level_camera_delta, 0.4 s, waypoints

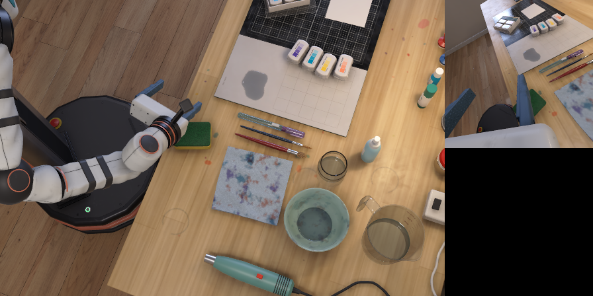R -158 1185 524, 44 55 71, 84 4 -55, 96. Camera 1351, -7 94 33, 100 8 0

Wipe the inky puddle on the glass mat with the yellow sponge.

R485532470487550518500
